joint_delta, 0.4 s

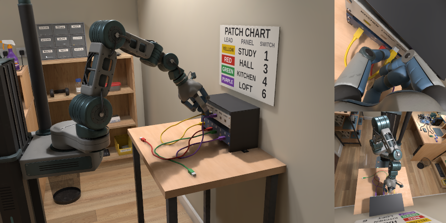R joints 53 -87 14 110 25 26 102, 616 18 983, 57 -7 -82, 4 -99 12, 8, tips 0 -13 159, -15 0 129, 0 14 158, 23 0 97. Torso joints 562. Base. Camera 233 -1149 1372, 18 94 -30, 98 -20 -4

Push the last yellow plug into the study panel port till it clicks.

R505516504490474502488492t500506495i497500497m500492498r501500502 B500500500
